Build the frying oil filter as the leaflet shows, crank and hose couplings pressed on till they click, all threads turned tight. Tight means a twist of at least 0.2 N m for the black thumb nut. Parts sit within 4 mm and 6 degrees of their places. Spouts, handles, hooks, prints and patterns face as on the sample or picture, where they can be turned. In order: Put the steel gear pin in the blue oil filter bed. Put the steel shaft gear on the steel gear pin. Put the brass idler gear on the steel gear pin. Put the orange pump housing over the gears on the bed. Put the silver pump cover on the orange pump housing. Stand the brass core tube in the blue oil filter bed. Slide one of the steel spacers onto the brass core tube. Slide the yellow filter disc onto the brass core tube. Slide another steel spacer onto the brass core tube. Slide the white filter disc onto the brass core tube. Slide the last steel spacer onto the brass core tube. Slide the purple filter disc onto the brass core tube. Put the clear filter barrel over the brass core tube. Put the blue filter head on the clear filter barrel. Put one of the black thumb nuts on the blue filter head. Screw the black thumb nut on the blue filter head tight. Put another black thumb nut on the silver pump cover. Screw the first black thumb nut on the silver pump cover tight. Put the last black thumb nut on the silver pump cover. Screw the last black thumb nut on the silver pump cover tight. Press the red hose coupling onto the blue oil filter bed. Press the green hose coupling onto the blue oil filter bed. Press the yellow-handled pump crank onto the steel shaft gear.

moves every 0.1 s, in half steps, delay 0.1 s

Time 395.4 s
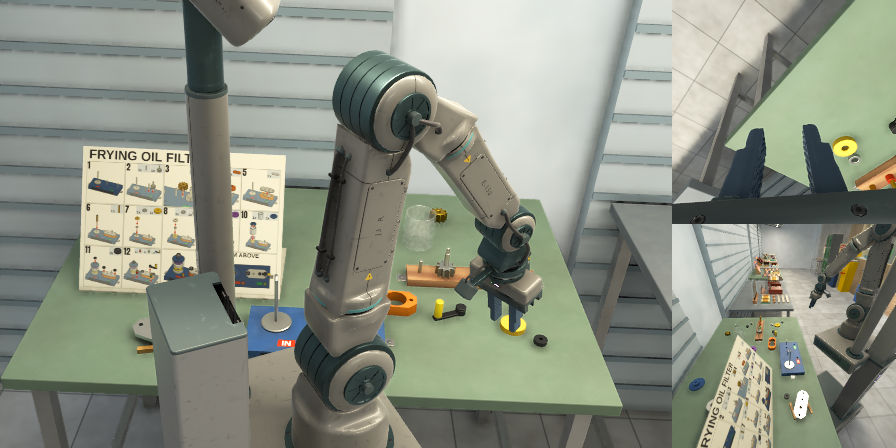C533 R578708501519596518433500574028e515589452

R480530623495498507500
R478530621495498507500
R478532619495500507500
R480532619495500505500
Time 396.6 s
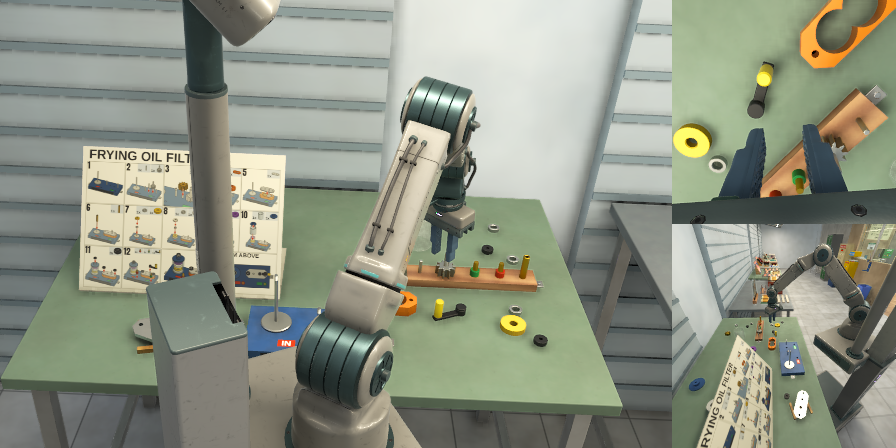C533 R563731584505600504431500573028e542623512

R480558607495498505500
R483564595496498504500
R489560564498500504500
R494550535500500504500
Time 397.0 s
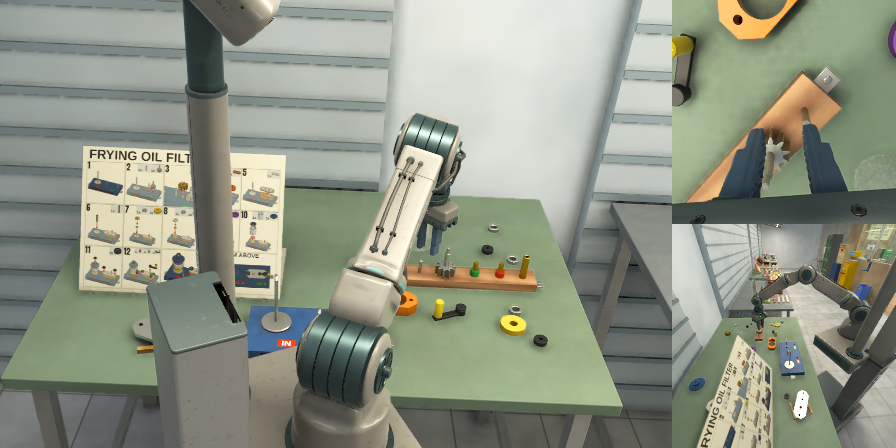C533 R559744604501600500431501572028e541645527

R499528512
hold
R500498500
R500498500500500500500
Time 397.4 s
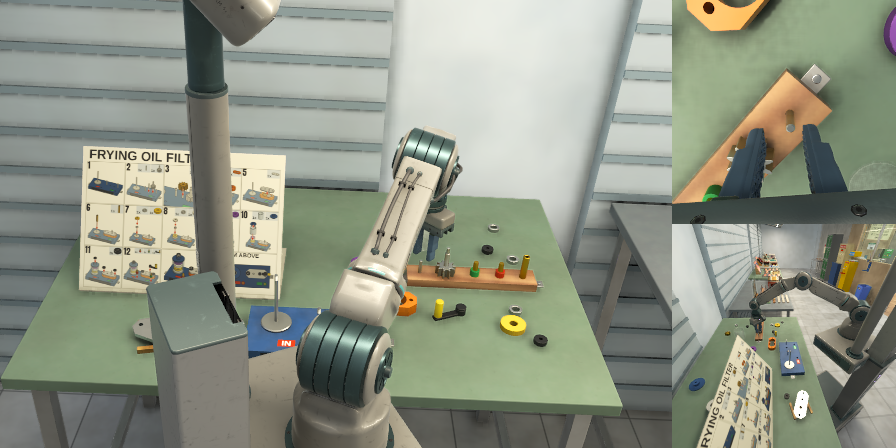C533 R559748605500600500431500572028e542649529

hold
hold
R496520502
R493540505500502498500
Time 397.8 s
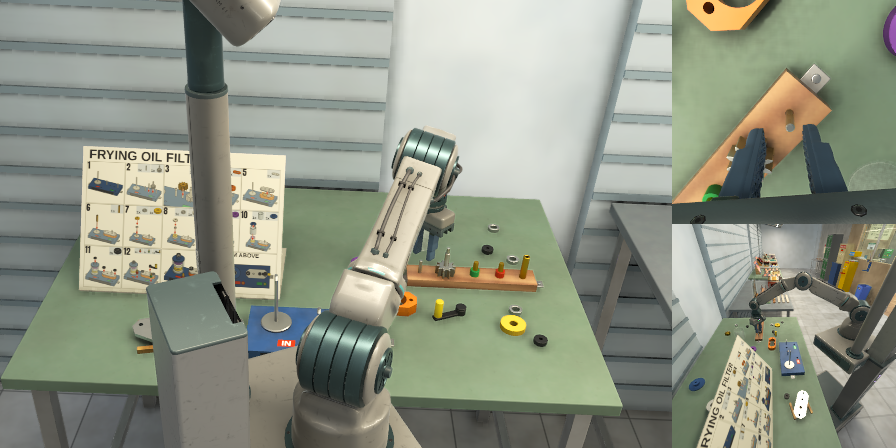C533 R559749606500600500431500572028e542650530

R495548505
R498540500500502500500
R502522498
R502506500
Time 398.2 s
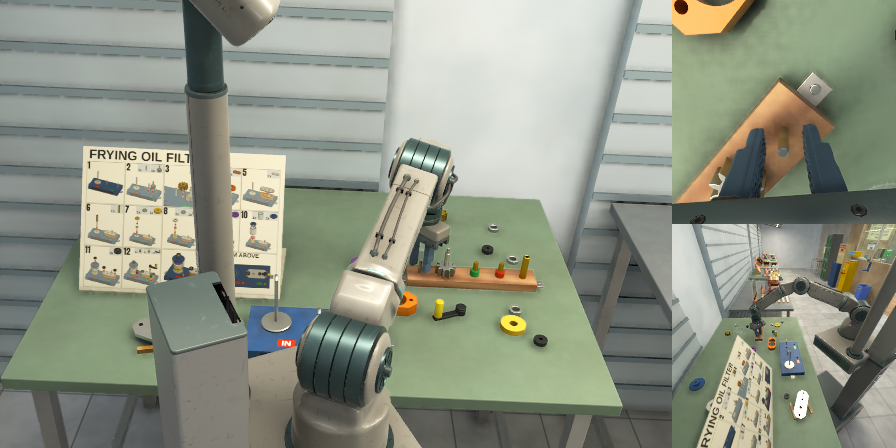C533 R558758606500600500432500573028e541656532

R500500500
R500500500500500500472
R500500500
hold
hold
